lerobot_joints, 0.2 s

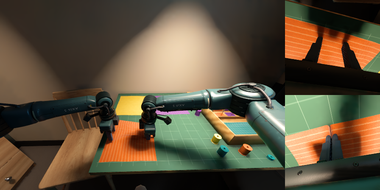R joints 95 19 -106 97 -87 75 165, 431 -36 813, -1 0 -100, -100 -2 1, 2. L joints 86 40 -93 104 -93 86 155, 443 153 825, -2 1 -100, 100 1 -2, 44. Torso joints 303. Base. Head -1 31. Camera 119 -1 1255, 86 -1 -52, -2 -100 0
{"right_j1.pos": 94.8, "right_j2.pos": 19.4, "right_j3.pos": -106.2, "right_j4.pos": 97.3, "right_j5.pos": -86.5, "right_j6.pos": 75.0, "right_j7.pos": 165.5, "right_grip.pos": 2, "left_j1.pos": 86.0, "left_j2.pos": 40.0, "left_j3.pos": -93.3, "left_j4.pos": 104.1, "left_j5.pos": -93.5, "left_j6.pos": 85.9, "left_j7.pos": 155.1, "left_grip.pos": 40, "t1.pos": 303.4, "forward.pos": 0.0, "left.pos": 0.0, "turn_left.pos": 0.0, "pan.pos": -0.9, "tilt.pos": 31.0}

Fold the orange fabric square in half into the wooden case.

{"right_j1.pos": 94.5, "right_j2.pos": 19.4, "right_j3.pos": -106.3, "right_j4.pos": 97.2, "right_j5.pos": -86.4, "right_j6.pos": 75.0, "right_j7.pos": 165.3, "right_grip.pos": 0, "left_j1.pos": 85.7, "left_j2.pos": 39.9, "left_j3.pos": -93.4, "left_j4.pos": 103.9, "left_j5.pos": -93.8, "left_j6.pos": 85.6, "left_j7.pos": 155.0, "left_grip.pos": 40, "t1.pos": 303.2, "forward.pos": 0.0, "left.pos": -0.1, "turn_left.pos": 0.0, "pan.pos": -0.9, "tilt.pos": 31.0}
